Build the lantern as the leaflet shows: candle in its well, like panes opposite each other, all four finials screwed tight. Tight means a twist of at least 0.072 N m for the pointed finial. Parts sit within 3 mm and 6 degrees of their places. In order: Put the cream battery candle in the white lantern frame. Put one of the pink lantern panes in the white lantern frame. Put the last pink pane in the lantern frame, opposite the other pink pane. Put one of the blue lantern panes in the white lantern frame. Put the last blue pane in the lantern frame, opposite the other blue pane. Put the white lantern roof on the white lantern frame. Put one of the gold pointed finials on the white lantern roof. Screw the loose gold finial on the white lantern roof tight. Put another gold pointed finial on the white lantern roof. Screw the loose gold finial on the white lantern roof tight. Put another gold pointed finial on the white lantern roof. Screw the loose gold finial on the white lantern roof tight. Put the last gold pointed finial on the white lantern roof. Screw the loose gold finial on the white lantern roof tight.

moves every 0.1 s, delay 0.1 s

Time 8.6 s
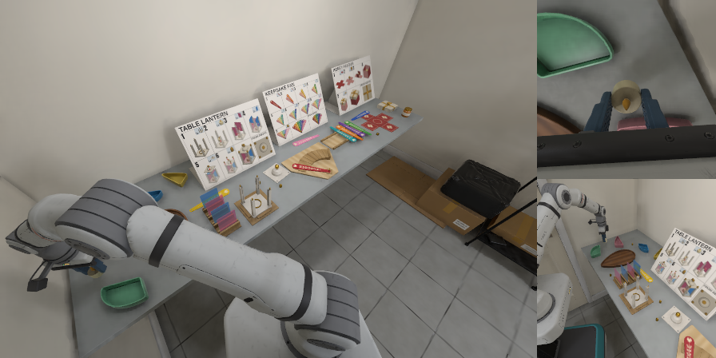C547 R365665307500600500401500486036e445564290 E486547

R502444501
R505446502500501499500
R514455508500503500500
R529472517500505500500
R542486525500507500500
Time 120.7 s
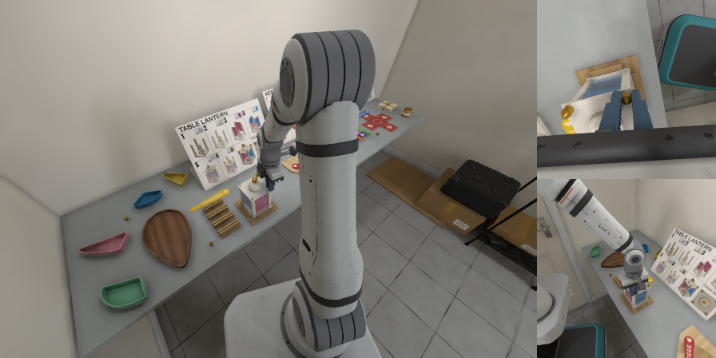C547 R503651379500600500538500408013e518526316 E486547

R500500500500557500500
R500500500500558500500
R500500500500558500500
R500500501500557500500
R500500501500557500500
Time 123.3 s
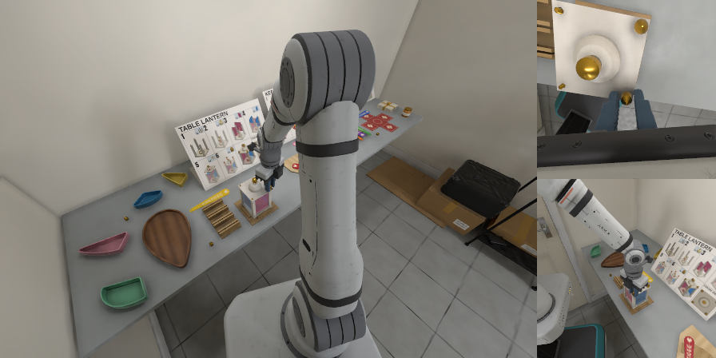C547 R503651379500600500559500581020e519526316 E486547

R500500500500480500500
R500500500500457500500
R500500500500446500500
R500500500500443500500
R500500500500442500500
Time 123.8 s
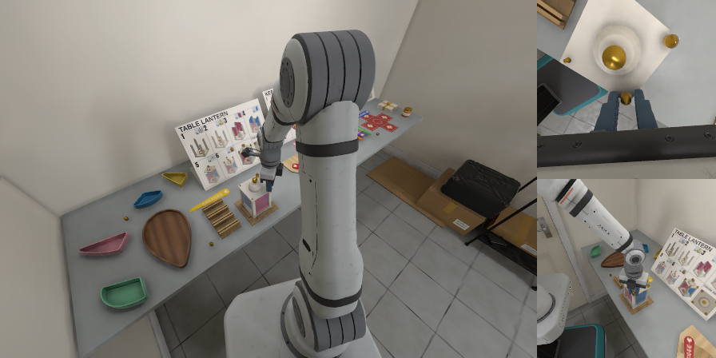C547 R503651379500600500509500600020e519526316 E486547

R500500499500443500500
R500500499500443500500
R500500500500442500500
R500500500500442500500
R500500500500443500500
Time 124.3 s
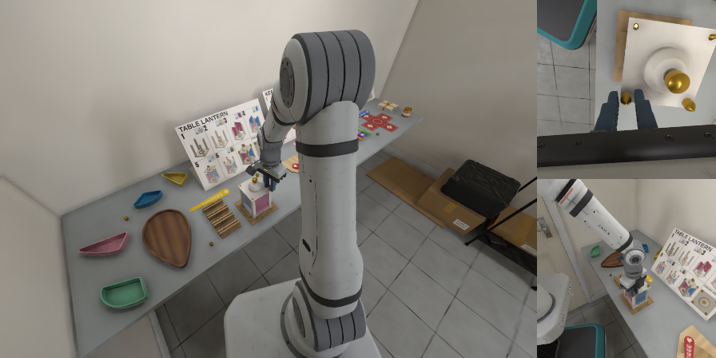C547 R503651379500600500416500554020e519526316 E486547

R500499500500443500500
R500499500500442500500
R500500500500442500500
R500500500500443500500
R500500500500443500500
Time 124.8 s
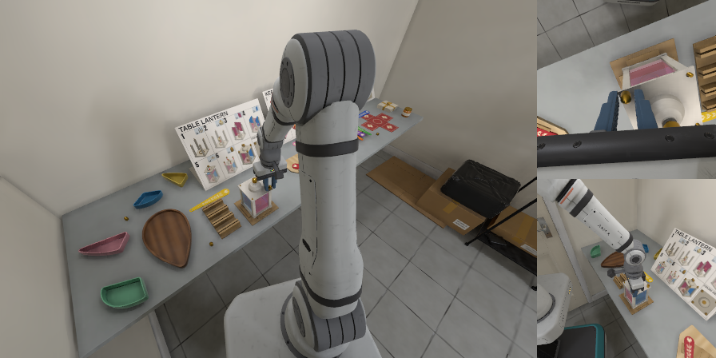C547 R503651379500600500413500450020e519526316 E486547

R501500500500443500500
R501500500500442500500
R500500500501442500500
R499500500501443500500
R500499500500443500500
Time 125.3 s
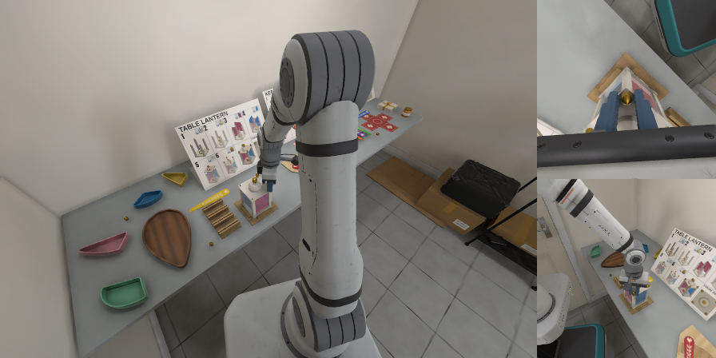C547 R503651379500600500504500400020e519526316 E486547

R500499500500442500500
R500500500500442500500
R500500499500443500500
R500500500500445500500
R500500500500462500500
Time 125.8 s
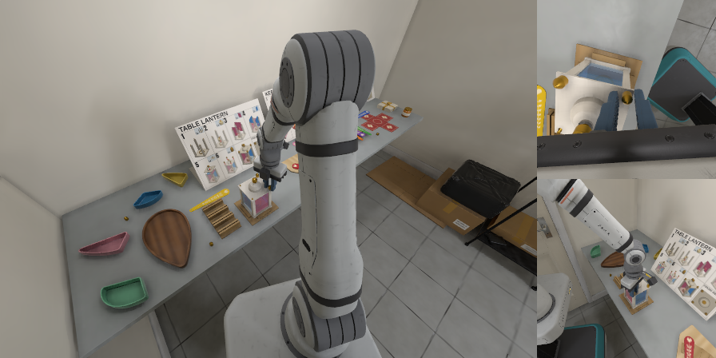C547 R503651379500600500590500457020e519526316 E486547

R500500500500485500500
hold
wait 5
R500500500500500500480
hold
hold
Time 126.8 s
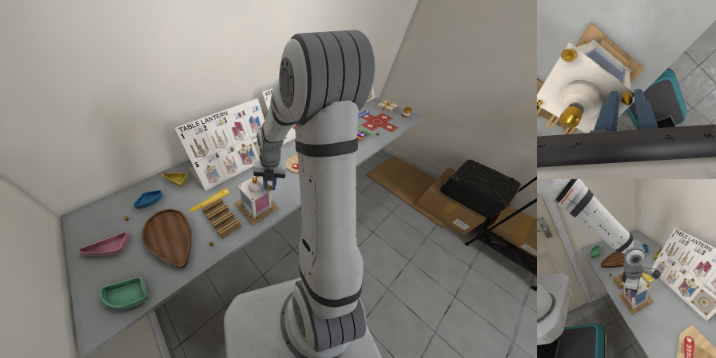C547 R503651379500600500599500490020e518526316 E486547

hold
hold
R500500500
R500500500500509500500
R500500500500531500500
